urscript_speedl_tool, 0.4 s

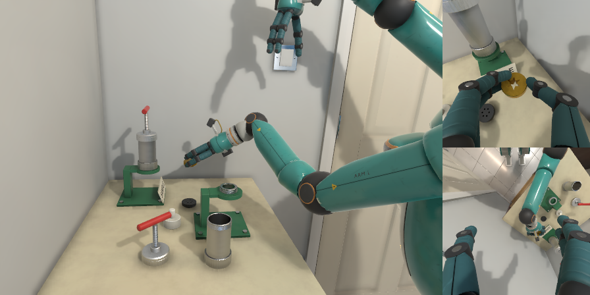R 178 -56 813, 0 100 0, -63 0 -77, 126, tips 0 -75 146, 12 74 147, -12 74 147. L -83 285 856, -81 55 18, 31 15 94, 30, tips 0 24 145, 12 -15 144, -12 -30 147. Base. Camera 400, 1 27 96, 100 -4 0

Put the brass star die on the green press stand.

speedl(in_tool([0.000, 0.000, 0.000, 0.00, 0.00, 0.00]), a=5) # right
rq_move(0) # right
set_thumb([0.000, 0.000, 0.000]) # right
set_index([0.000, 0.000, 0.000]) # right
set_middle([0.000, 0.000, 0.000]) # right
speedl(in_tool([0.074, -0.080, -0.133, -1.00, 0.19, 0.66]), a=5) # left
rq_move(225) # left
set_thumb([0.000, 0.000, 0.000]) # left
set_index([0.000, 0.000, 0.000]) # left
set_middle([0.000, 0.000, 0.000]) # left
set_base([0.000, 0.000, 0.000])
